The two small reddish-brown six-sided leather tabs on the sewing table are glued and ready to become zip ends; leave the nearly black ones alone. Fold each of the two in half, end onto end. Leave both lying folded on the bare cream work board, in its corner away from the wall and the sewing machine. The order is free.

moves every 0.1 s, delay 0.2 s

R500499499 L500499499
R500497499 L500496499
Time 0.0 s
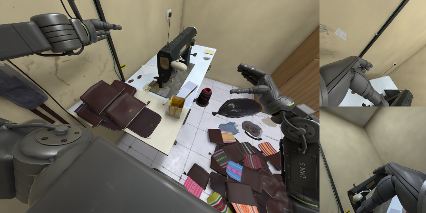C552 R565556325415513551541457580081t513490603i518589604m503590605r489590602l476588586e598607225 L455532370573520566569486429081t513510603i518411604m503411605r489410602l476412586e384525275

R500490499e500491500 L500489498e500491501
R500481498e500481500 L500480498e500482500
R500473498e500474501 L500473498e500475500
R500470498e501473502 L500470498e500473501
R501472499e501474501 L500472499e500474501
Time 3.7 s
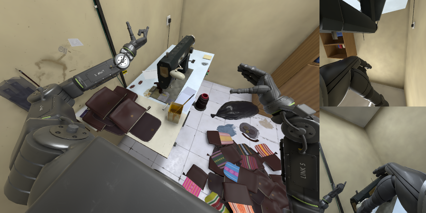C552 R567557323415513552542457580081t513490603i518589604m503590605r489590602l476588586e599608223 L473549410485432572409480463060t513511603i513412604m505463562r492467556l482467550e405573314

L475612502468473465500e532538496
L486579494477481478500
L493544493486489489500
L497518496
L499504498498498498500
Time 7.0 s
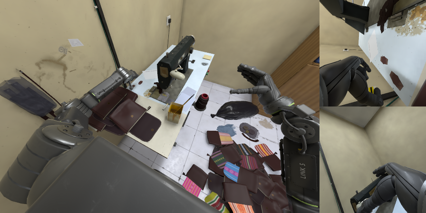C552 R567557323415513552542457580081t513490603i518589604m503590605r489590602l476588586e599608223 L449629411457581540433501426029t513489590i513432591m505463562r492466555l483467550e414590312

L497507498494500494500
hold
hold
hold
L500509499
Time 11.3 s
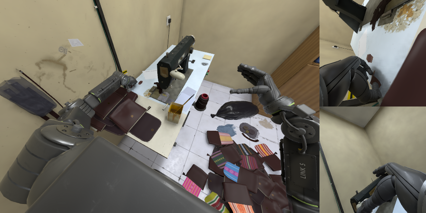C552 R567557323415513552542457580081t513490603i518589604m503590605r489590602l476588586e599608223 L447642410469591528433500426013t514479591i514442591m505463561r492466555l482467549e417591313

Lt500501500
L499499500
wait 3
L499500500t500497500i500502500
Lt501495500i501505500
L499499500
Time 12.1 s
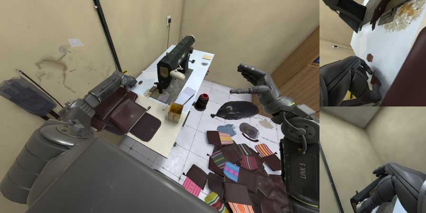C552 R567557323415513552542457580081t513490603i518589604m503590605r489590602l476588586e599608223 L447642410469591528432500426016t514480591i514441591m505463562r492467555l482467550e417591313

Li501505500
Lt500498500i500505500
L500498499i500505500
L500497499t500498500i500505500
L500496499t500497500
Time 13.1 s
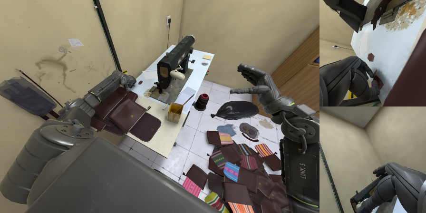C552 R567557323415513552542457580081t513490603i518589604m503590605r489590602l476588586e599608223 L447641411469591528433500426002t515472591i515452592m505463562r492467555l482467550e417591313

Lt500499499i500501499m500500499l500501500
Lt500498499i500502499m500500498r500500499l500500499
Lt500499500i500499500m500500501r500500501l501500500
Li500499501m500500501l500499500
Lr500500501l500500501
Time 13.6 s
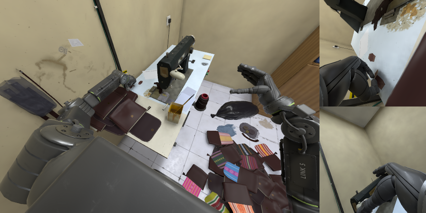C552 R567557323415513552542457580081t513490603i518589604m503590605r489590602l476588586e599608223 L446640411469591528433500426000t515469590i516453591m506464561r492467555l482467550e417591313

hold
L501499498t500503500i499496500
L501499498501501500500t500509501i499491500
L501499497501503500500t499513501i498486500
L500499497500504500500t499514501i498486500
L500500497500504500500t499509500
L501501498500504500500t499505499
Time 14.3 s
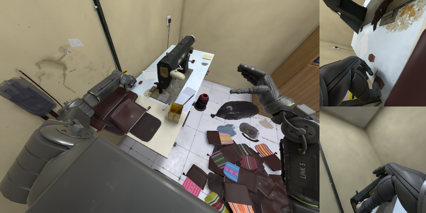C552 R567557323415513552542457580081t513490603i518589604m503590605r489590602l476588586e599608223 L447640410469590530431500428014t514479591i514442592m505463562r492467556l482467550e416591313

L501502498
L501503498500502500500
L500503498500502500500t500501500
L500503498
L500503498
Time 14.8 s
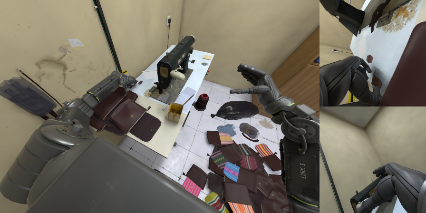C552 R567557323415513552542457580081t513490603i518589604m503590605r489590602l476588586e599608223 L447642410471591531428500431024t513486591i513435592m505463562r492467556l482467550e416590313

L500503499
L500503499
hold
hold
Li500499500
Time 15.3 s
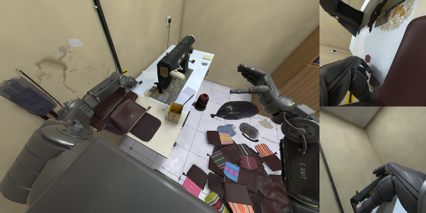C552 R567557323415513552542457580081t513490603i518589604m503590605r489590602l476588586e599608223 L447643410471591531427500432025t513487591i513435591m505463562r492467556l482467550e416591313

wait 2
Lt501495500i501505500
Lt501490500i501510500
Lt500498500i500502500r500500499
Lt500497499i500504499m500500498r500500498l500500498
Lt500497499i500503499m500500497r500500497l501500498
Lt501495499i501504499
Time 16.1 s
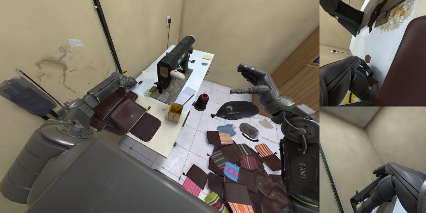C552 R567557323415513552542457580081t513490603i518589604m503590605r489590602l476588586e599608223 L447643410471591531427500432016t513481590i514440591m505463562r492467555l482467550e416591313

L500499499t501495499i501505499m500500497r500500498l501500498
L500497499t501495499i501505499m500500497r500500498
L500496499r500500498l500500498
L501495499i500502500m500500497r500500498l500500498
L501495499t500500501i499500502r500500498
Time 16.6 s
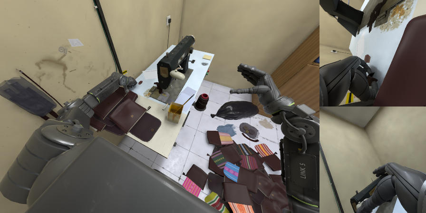C552 R567557323415513552542457580081t513490603i518589604m503590605r489590602l476588586e599608223 L447643410471591531427500432007t514475589i515446589m505463557r492467552l483467547e416591313

L500496499r500499498l500499498
L500497499i500500501r500499499l500499499
L500497499t500499500i500502500m500500501r500498500l500499500
Lm500500502
Li500501500r500500501l500500501
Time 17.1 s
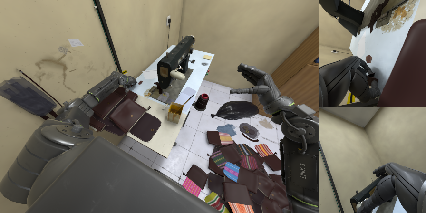C552 R567557323415513552542457580081t513490603i518589604m503590605r489590602l476588586e599608223 L447642410471591531427500432006t514474590i515447591m505463555r492466549l482466545e416591313

Lm500500502r500500502l500500502
Lm500500502
Lt500500501m500500502r500500502l500501502
Lm500500502
Lt500501501i500499501m500500502
Lt500504501i500496501m500500502r500500502l501500501
Lt500507501i499494500m500500502r500501502
Lt500507500i499494500m500500503r500501502l500500501
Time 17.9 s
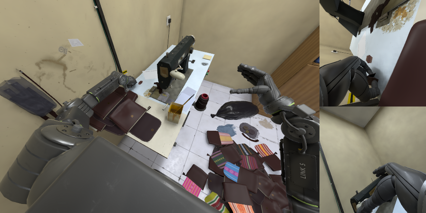C552 R567557323415513552542457580081t513490603i518589604m503590605r489590602l476588586e599608223 L447642410471591531427500432005t514473590i515448591m505464560r492465553l482467548e416590313

Lm500500502l500500502
Lr500500501
L500500499
L499500499
hold
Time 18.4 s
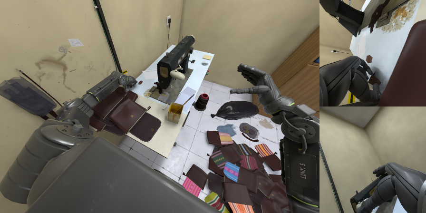C552 R567557323415513552542457580081t513490603i518589604m503590605r489590602l476588586e599608223 L447642410471591531427500432016t514481591i514441591m505464562r492466555l482467550e416590313

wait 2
Lt500497500i500503500
Lt500495500i500505500
Li501505500
Li501505500
Lt500498500i500505500
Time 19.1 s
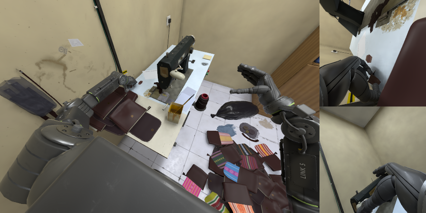C552 R567557323415513552542457580081t513490603i518589604m503590605r489590602l476588586e599608223 L447642410471591531427500432013t514479591i514443592m505464562r492466555l482467550e416590313

Lt500498500i500505500
Lt500498500i500504500
Lt500497500
Lt500497500
Lt500497500
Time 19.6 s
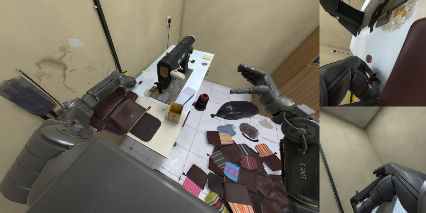C552 R567557323415513552542457580081t513490603i518589604m503590605r489590602l476588586e599608223 L447642410471591531427500432005t514474591i515450592m505464562r492466555l482467550e416590313

hold
Lt500498499i500503499m500500499r500500499l500500499
Lm500500497r500500498l500500498
Li500503499
Lt500499499i500503499m500500497r500500498l500500498
L500498499m500500498r500500498l500500498
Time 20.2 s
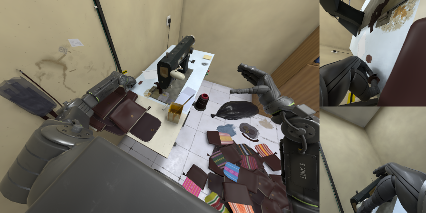C552 R567557323415513552542457580081t513490603i518589604m503590605r489590602l476588586e599608223 L447642410471591531427500432000t515470590i516453591m506464561r492466554l482467549e416590313

Lt500499500
L500497499i500501500r499499499l500499499
L500497499
L500496499
Lm500500501r500500501l501500501
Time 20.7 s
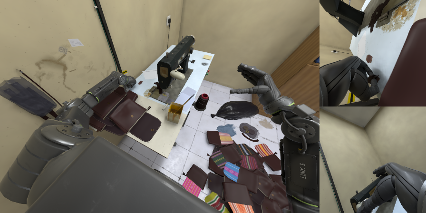C552 R567557323415513552542457580081t513490603i518589604m503590605r489590602l476588586e599608223 L447642410471591531427500432000t515469590i516456591m506464558r492466552l482466547e416590313

L501496499m500500502l501501501
Lr500500502l501501502
L500497499
L500497499m500500501r500500501l500500501
Lt500500501i500500501
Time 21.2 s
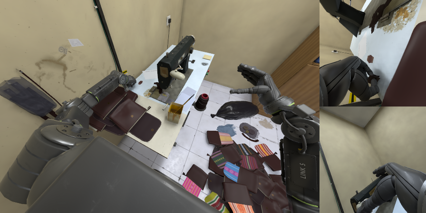C552 R567557323415513552542457580081t513490603i518589604m503590605r489590602l476588586e599608223 L447641410471591531427500432000t515469590i516456591m506464560r492466553l482467548e415590313

Lr500500501
Lm500500501
Li500501500
hold
L501497498
L503488494500502499500l500500501
L507478487499505497500t500499499
L515473475498510494500e477483492
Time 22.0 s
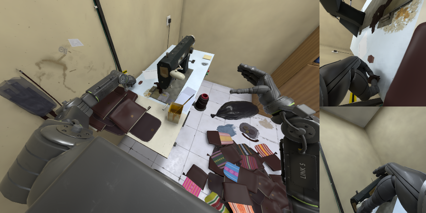C552 R567557323415513552542457580081t513490603i518589604m503590605r489590602l476588586e599608223 L447640410471591531427500432000t515470591i516456592m506464561r492466554l482467549e415590313

L523474463496515491500
L528476455495518489500
L530479452494519488500
L530480452494520488500
L531480452494520488500
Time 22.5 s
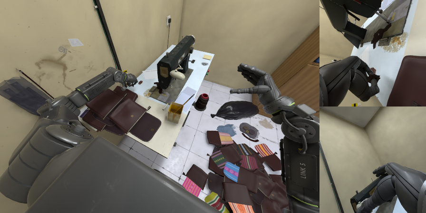C552 R567557323415513552542457580081t513490603i518589604m503590605r489590602l476588586e599608223 L454630399484594531417505444000t515469590i516456592m506464561r492466555l482467550e405583309

L531481451494520487500
L532482450494520487500
L532484448495520487500
L534487445496519488500
L534491443497516488500
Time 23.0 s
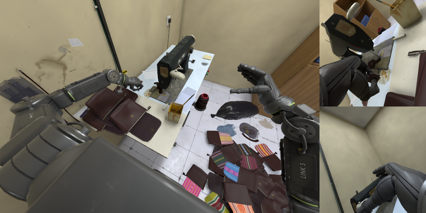C552 R567557323415513552542457580081t513490603i518589604m503590605r489590602l476588586e599608223 L468622378510596524406517469000t515469590i516456592m506464561r492466555l482467550e397575303

L534495441498514488500
L533500441499512489500
L533504441501512490500
L532509441503512491500
L532513441504513492500
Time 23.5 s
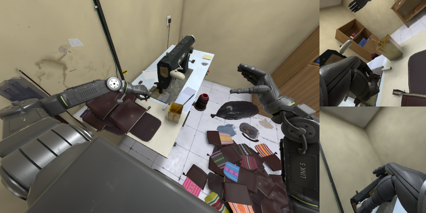C552 R567557323415513552542457580081t513490603i518589604m503590605r489590602l476588586e599608224 L483619354531594516406533491000t515469590i516456592m506464561r492466555l482467550e393575298

L531518441506514493500
L531521442508516493500
L530524443509517494500
L530525445510517494500
L528525447510517495500
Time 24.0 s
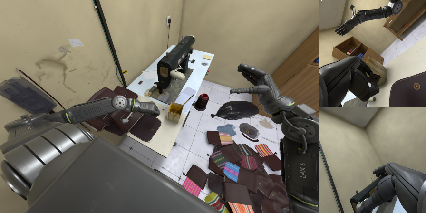C552 R567557323415513552542457580081t513490603i518589604m503590605r489590602l476588586e599608224 L498625328544588515410543512000t515469590i516456592m506464561r492466555l482467550e394586290

L526523451510516495500
L522519459508513496500
L516515469506510497500
L509512482504506499500
L504510491
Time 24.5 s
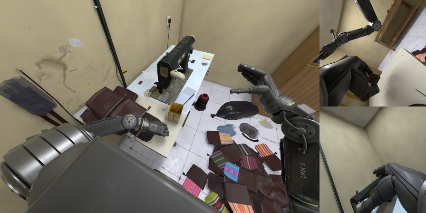C552 R567557324415513552542457580081t513490603i518589604m503590605r489590602l476588586e599608224 L510636306555582516420546540000t515469590i516456592m506464561r492466555l482467550e400599283

L500508498501501501500
L498507500501501502500
L497505501502500504500
L496504501503500506500
L496503501504500507500
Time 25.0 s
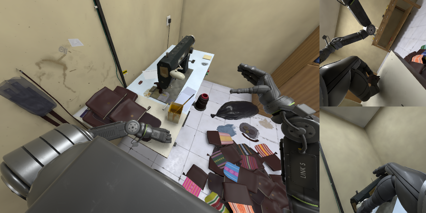C552 R567557324415513552542457580081t513490603i518589604m503590605r489590602l476588586e599608224 L512640302556581516423544546000t515469590i516456592m506464561r492466555l482467550e403602281

L497502501504500507500
L498501501
hold
hold
hold
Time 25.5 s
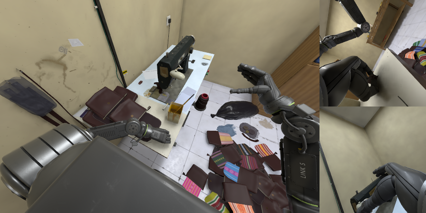C552 R567557324415513552542457580081t513490603i518589604m503590605r489590602l476588586e599608224 L510642303549585520419535548000t515469590i516456592m506464561r492466555l482467550e402601283

hold
hold
hold
L499501499
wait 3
L502500499t500501501
L504499498t501503501i500496500m499500501
L504498497t500505501i499492500r500500501
L504498497t501505500i499491499
Lt501505500
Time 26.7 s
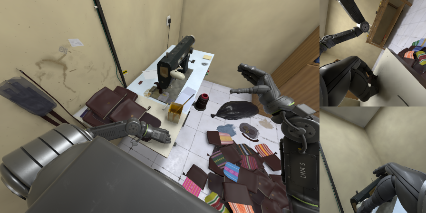C552 R567557324415513552542457580081t513490603i518589604m503590605r489590602l476588586e599608224 L511642303548585521419534548000t514470590i516455592m506464561r492466555l482467550e403602283

Lt501504500
Li500499500
Lt501503500
hold
Lt500506500i499497500
L498500500t500511502i499493500
L495499502t500512502
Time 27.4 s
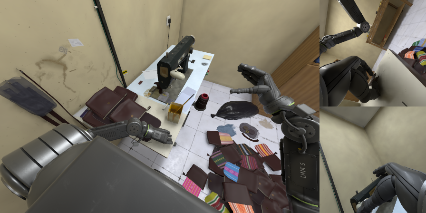C552 R567557324415513552542457580081t513490603i518589604m503590605r489590602l476588586e599608224 L512641302548585521419534548008t514475590i515446591m505464562r492466555l482467550e403603283

L491497504t501510501
L489496506501500501500
L488495506502501506500
L490495505504501512500t500500499
L490495504505501516500t500496500
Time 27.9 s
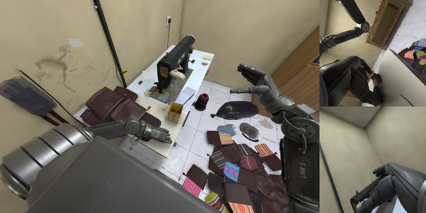C552 R567557324415513552542457580081t513490603i518589604m503590605r489590602l476588586e599608224 L509640304548585521419533548022t514486591i514439591m505464562r492466555l482467550e401600284

L491494504506500517500t499495500
L491494504506500518500t500496500
L491495504506500518500t500497500
L492496504506500516500
L493496503505500513500
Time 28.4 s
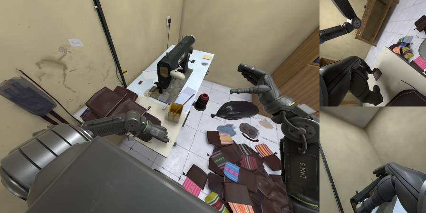C552 R567557324415513552542457580081t513490603i518589604m503590605r489590602l476588586e599608224 L504639306529592527415512551019t514483591i514439591m505464562r492466555l482467550e402598288

L495497502503500509500
hold
hold
hold
hold
